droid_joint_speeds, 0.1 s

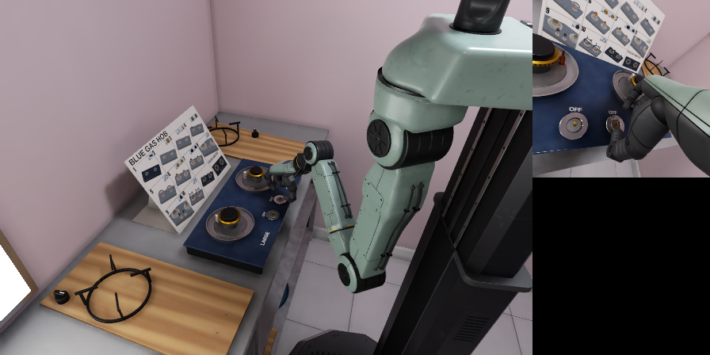R joints 64 -3 129 15 -91 -18, 333 -347 91, 2 0 -100, 77 -64 2, 28, tips 22 24 129, 22 88 131, 8 52 83, -13 50 73. Torso joints 641. Base. Camera 255 570 865, 11 -79 -61, -99 -15 1

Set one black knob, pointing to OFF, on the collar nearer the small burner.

[0.00, 0.02, 0.06, 0.00, -0.08, 0.02, 0.76, 0.000, 0.000, 0.000, 0.000, 0.000, 0.000, 0.000, 0.005, 0.014, 0.000, -0.006, 0.017, 0.000, 0.000, 0.000, 0.00]
